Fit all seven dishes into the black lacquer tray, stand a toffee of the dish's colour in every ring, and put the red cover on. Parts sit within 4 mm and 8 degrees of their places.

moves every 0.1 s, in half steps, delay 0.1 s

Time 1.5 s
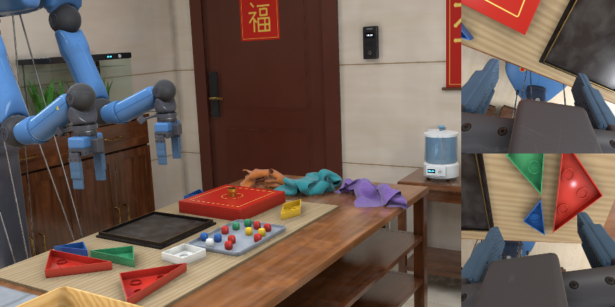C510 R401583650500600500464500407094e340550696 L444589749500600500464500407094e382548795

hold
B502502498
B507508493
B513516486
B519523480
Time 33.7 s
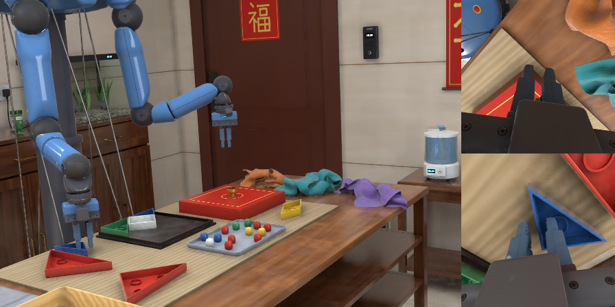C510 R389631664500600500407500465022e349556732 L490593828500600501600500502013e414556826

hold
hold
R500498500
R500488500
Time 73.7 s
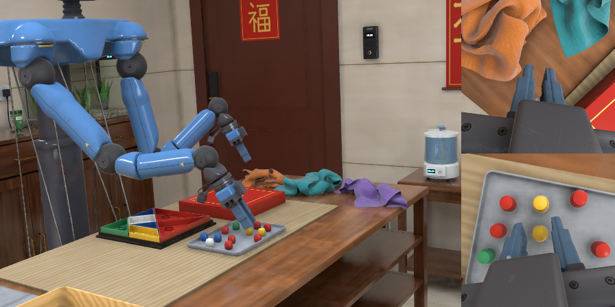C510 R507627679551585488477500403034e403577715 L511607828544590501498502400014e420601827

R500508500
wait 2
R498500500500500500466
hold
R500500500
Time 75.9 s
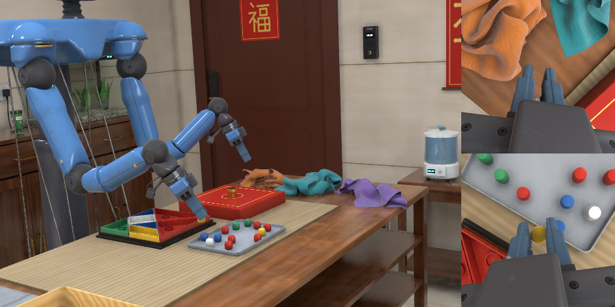C510 R470618679552585505511500401022e376594718 L511607828544590501498502400014e420601827

R390506502500470502500
R394506502502474502500
R404506503502478500500
R422506503500482500500
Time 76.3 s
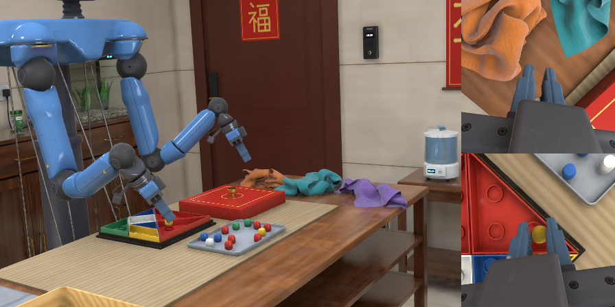C510 R447618680550585517533500406022e363598721 L511607828544590501498502400014e420601827

R448506501500486502500
R472504500500492502500
R490502500
hold
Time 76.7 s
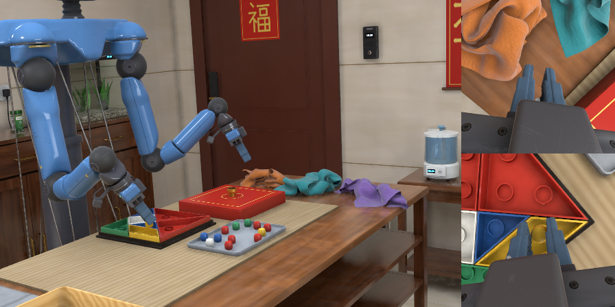C510 R435619680548585522542500409022e358600723 L511607828544590501498502400014e420601827

hold
hold
R500510500
R500522500
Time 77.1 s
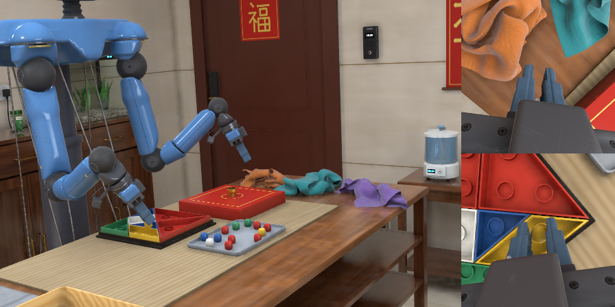C510 R434620680547585522542500409022e358600723 L511607828544590501498502400014e420601827

R498532500
R498534500
R500526500
R500516500500500500510
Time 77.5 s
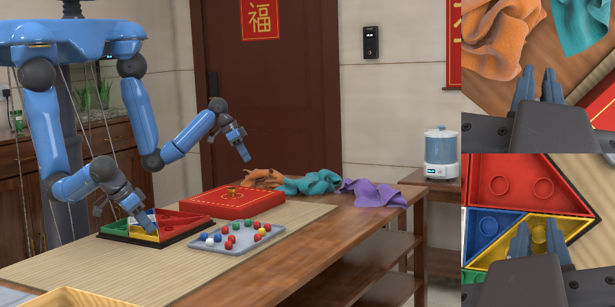C510 R434627680547585522542500409022e356600725 L511607828544590501498502400014e420601827

R500508502500500500508
R500502500
hold
hold
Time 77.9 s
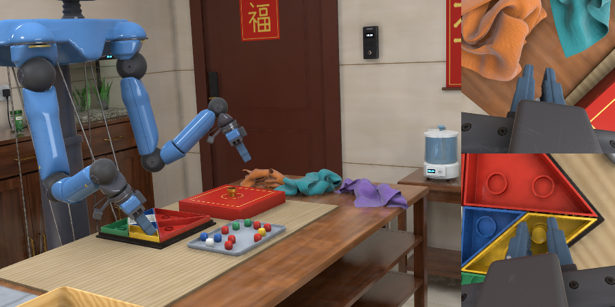C510 R434628680547585522542500409031e356600726 L511607828544590501498502400014e420601827

hold
hold
hold
R500488500
R500474500
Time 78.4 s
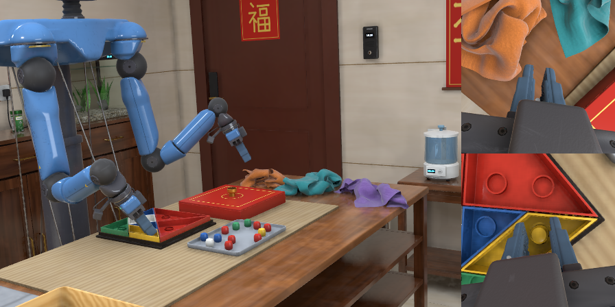C510 R434628680547585522542500409030e356600726 L511607828544590501498502400014e420601827

R506460502
R516454504
R538466511
R562484515500500500504
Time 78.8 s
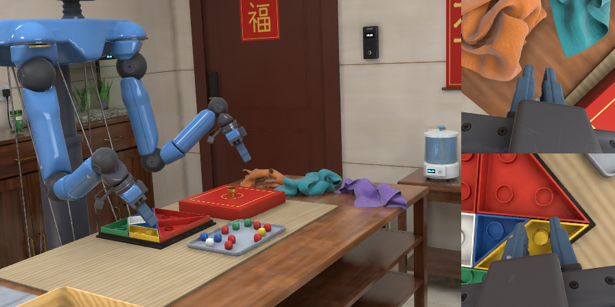C510 R437620681548585522542500409030e358600723 L511607828544590501498502400014e420601827

R582496519
R594498521
R598498522
R598498524
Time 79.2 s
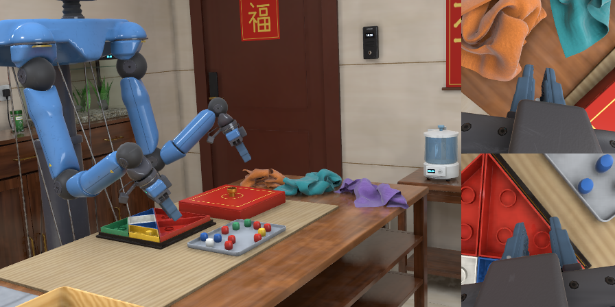C510 R456618685547585522542500409030e367597719 L511607828544590501498502400014e420601827

R596502523500502500500
R598504524
R598506522
R596508521
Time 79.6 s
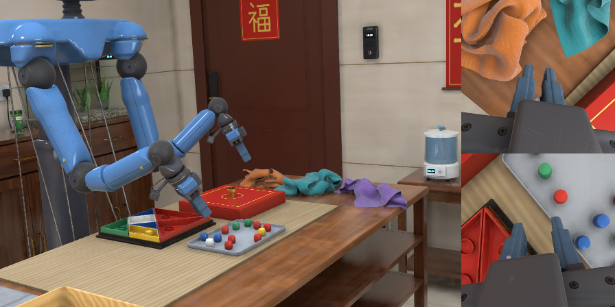C510 R477619690547586522542500409034e381592716 L511607828544590501498502400014e420601827

R588510519
R574512517
R552508513
R532504506
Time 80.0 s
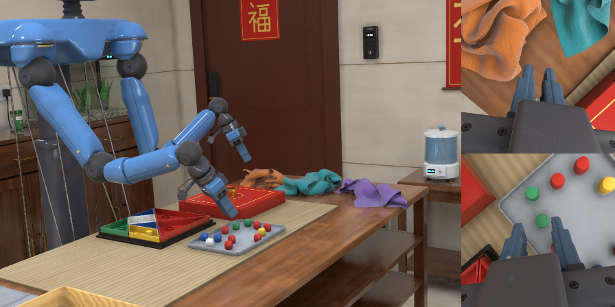C510 R494621694547586522542500409034e394584715 L511607828544590501498502400014e420601827

R514502502
hold
hold
hold
R500506500
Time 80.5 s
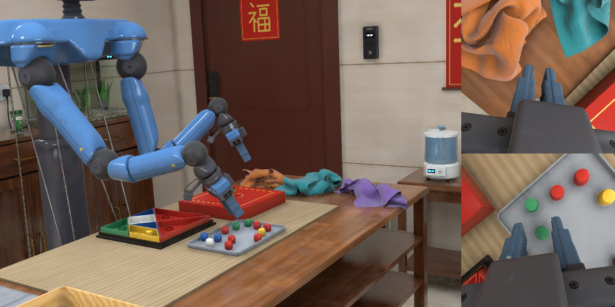C510 R498622695547585522542500409034e398582715 L511607828544590501498502400014e420601827

R500516498
R500524498
R500528500
R498524500
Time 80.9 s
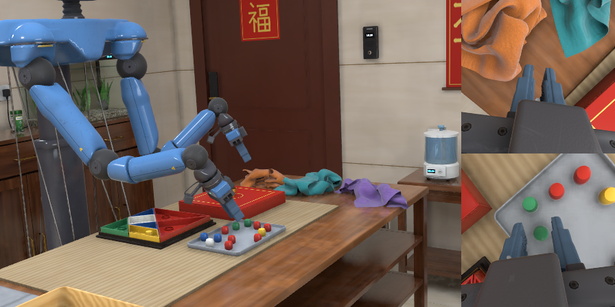C510 R498625695547585522542500409034e397582715 L511607828544590501498502400014e420601827

R498518500
R500510500
hold
hold
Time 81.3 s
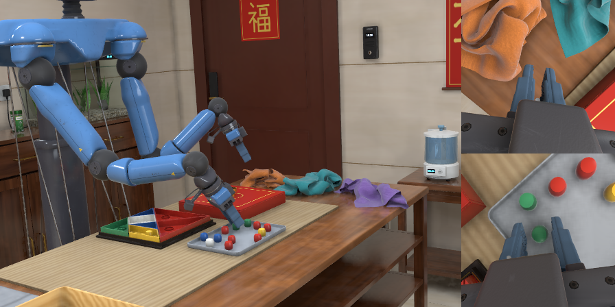C510 R498630695547585522542500409034e397582715 L511607828544590501498502400014e420601827

R500498500500500498466
hold
R498500500
hold
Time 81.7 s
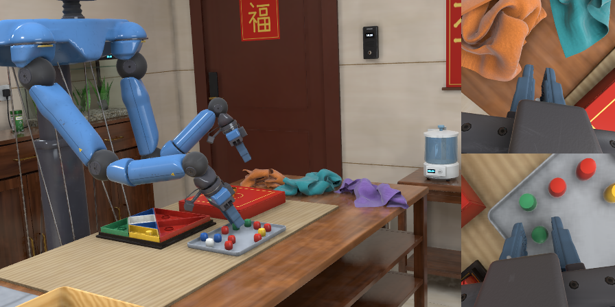C510 R498629695548585522542500409034e397582715 L511607828544590501498502400014e420601827

hold
hold
R500496500
R500486500
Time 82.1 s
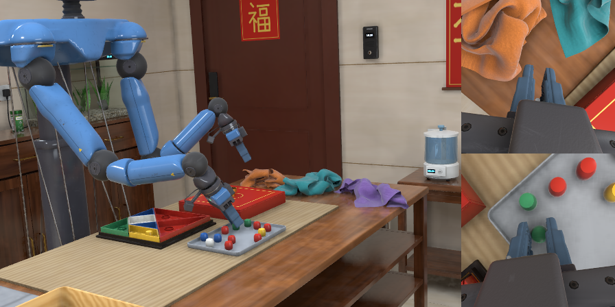C510 R498630695548585522542500409021e397582715 L511607828544590501498502400014e420601827

R496472500
R482456502
R464448501
R438460501500502500500
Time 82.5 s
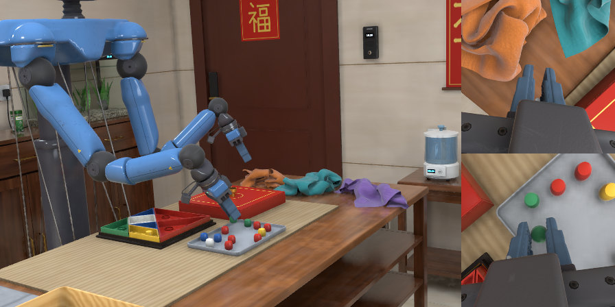C510 R495622695548585521541499409021e396583715 L511607828544590501498502400014e420601827

R414480501500504502500
R400494500502506502500
R392500502502504500500
R392502502500504500500
